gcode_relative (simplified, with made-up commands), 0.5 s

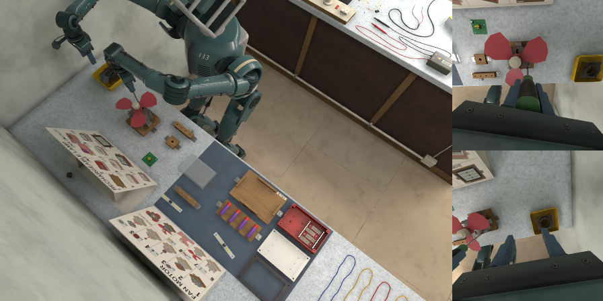R 469 -325 290, 0 1 -100, 17 -98 -1, 56. L 401 -116 250, -1 1 -100, -9 -100 0, 29. Base. Camera 599 780 1422, -25 -31 -92, -77 64 0

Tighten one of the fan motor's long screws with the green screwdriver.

T2 G91 G1 X-1.0 Y1.6 Z-2.7 A0.0 B-0.4 C58.7 S1.0
